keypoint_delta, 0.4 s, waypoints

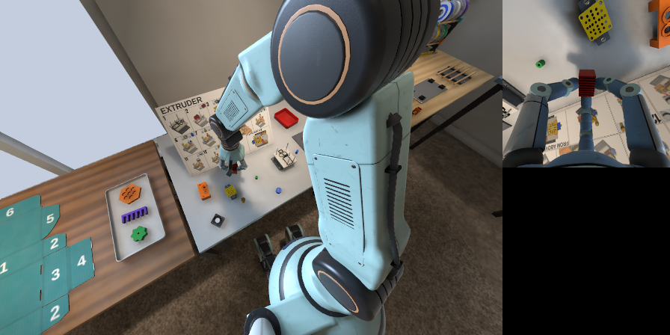R -68 598 338, 0 100 1, -85 -1 52, 22, tips 0 -19 146, 17 11 146, -14 8 144. Base. Head -17 61. Camera 1450, 0 88 48, 100 0 0

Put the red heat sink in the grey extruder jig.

R574475511471500496529500504t500510495i489488493m509494495
